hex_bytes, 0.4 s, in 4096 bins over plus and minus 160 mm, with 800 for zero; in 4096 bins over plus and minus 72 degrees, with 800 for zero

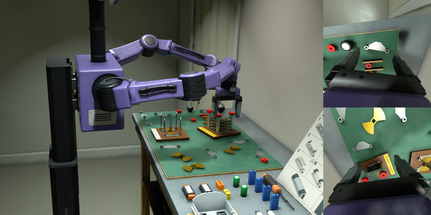R 288 543 1621, -1 100 0, -97 -1 -23, 94. L 260 602 2017, 0 100 0, 100 0 -8, 94. Base. Camera 673, 0 30 95, 100 -2 0

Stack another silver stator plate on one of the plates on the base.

8F260AA477FA7F87F0000800800804800800800000800800800
